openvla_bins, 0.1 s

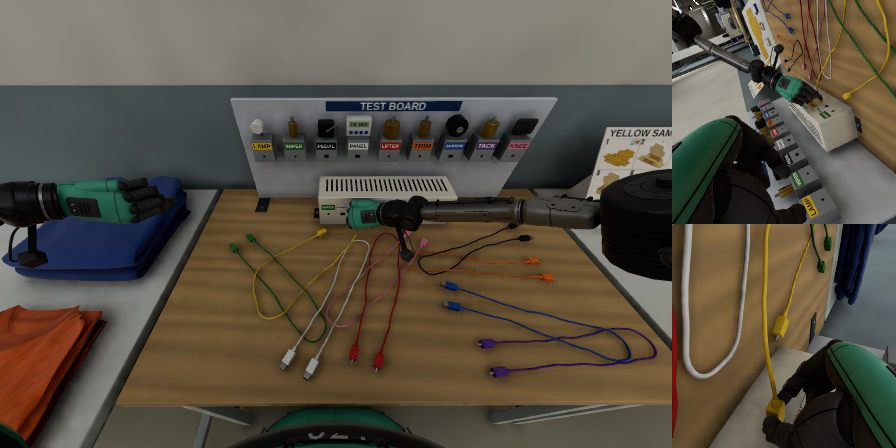R 68 -20 726, -2 -14 99, -99 15 0, 4, tips 18 35 124, 15 64 125, 7 45 62, -10 43 56, -22 42 51. L -361 -56 495, 29 -38 88, -94 -29 18, 15, tips 15 -25 124, 15 -67 125, 6 -44 74, -10 -40 66, -21 -39 60. Base. Head 0 43. Camera 570, 0 -69 -73

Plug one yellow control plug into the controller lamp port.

128 128 124 128 128 128 19 128 127 128 128 129 128 128 128 128 128 128 128 128 128 128 128 128 128 128 128 128 40 128 128 128 128 128 128 128 128 128 128 128 128 128 128 128 128 128 128 128 128
